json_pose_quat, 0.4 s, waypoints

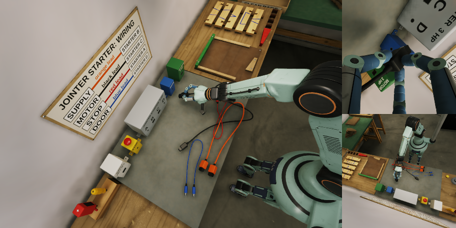R 637 -128 134, 80 3 -60, 60 11 80, 20, tips 0 -21 146, 8 8 143, -17 11 146. Base. Camera 415 275 908, 29 -31 -91, -87 -48 -11
{"arm": {"position": [0.637, -0.128, 0.134], "rotation": [0.321, 0.593, 0.671, 0.309], "gripper": 0.020, "thumb": [0.000, -0.021, 0.146], "index": [0.008, 0.008, 0.143], "middle": [-0.017, 0.011, 0.146]}, "base": [0.000, 0.000, 0.000]}

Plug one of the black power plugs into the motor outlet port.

{"arm": {"position": [0.663, -0.239, 0.121], "rotation": [0.447, 0.606, 0.633, 0.179], "gripper": 0.005, "thumb": [-0.001, -0.007, 0.139], "index": [0.004, 0.006, 0.141], "middle": [0.001, -0.006, 0.133]}}
